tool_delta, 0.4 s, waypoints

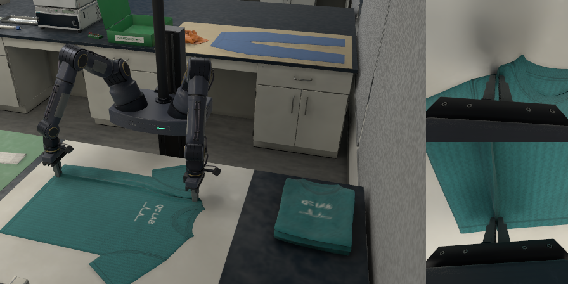R -671 1113 1514, 0 100 0, -26 0 -97, 4. L -66 1113 1351, -1 100 0, -27 0 -96, 7. Base. Camera 1128, 0 53 85, 100 0 0

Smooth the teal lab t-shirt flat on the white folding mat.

R499499503500500500497 L500500500500500500495 B500500500
